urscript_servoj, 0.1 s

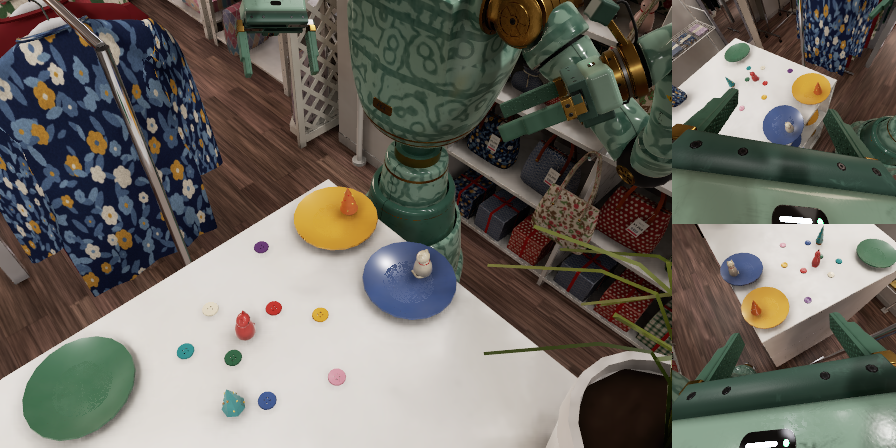R joints 88 42 -71 134 -132 72 3, 399 -12 232, 39 67 -63, 91 -36 18, 110. L joints 4 58 59 123 -110 122 -83, 324 399 314, 61 -60 -52, -80 -48 -37, 110. Torso joints 391. Camera 845 664 729, -42 -51 -75, -76 65 -2
servoj([1.5321, 0.7358, -1.2339, 2.3452, -2.3014, 1.2599, 0.0503]) # right
rq_move(0) # right
servoj([0.0726, 1.0143, 1.0301, 2.1454, -1.9121, 2.1342, -1.4447]) # left
rq_move(0) # left
set_torso([0.391])

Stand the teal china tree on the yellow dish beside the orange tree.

servoj([1.5312, 0.7351, -1.2345, 2.3437, -2.3018, 1.2593, 0.0494]) # right
servoj([0.0722, 1.0139, 1.0285, 2.1445, -1.9126, 2.1331, -1.4456]) # left
